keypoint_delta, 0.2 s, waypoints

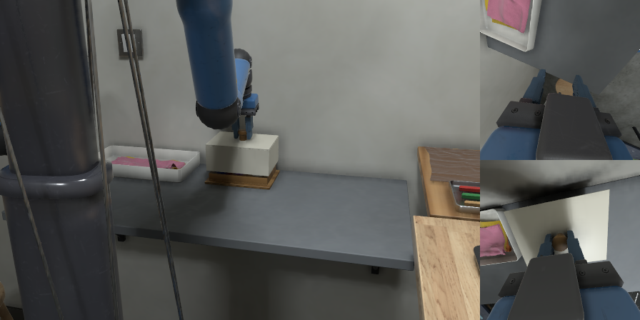R 3 416 1452, 5 98 20, 96 0 -27, 29. L -516 407 1369, 6 98 20, -10 20 -97, 56. Base. Camera 1360, 0 33 95, 100 1 0

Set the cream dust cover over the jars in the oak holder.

R500503500512500497488500504 L500500500 B500500500
